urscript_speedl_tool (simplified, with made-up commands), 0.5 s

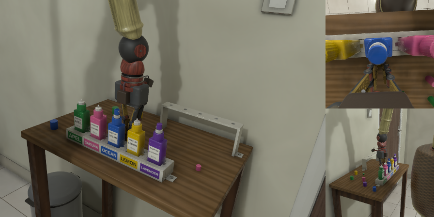R -69 403 729, 0 100 0, -85 0 52, 12. Base. Camera 433, 3 38 93, 100 -9 0

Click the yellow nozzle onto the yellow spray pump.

speedl(in_tool([0.003, -0.001, -0.166, 0.00, 0.00, 0.00]), a=5)
rq_move(242)
set_base([0.000, 0.000, 0.000])
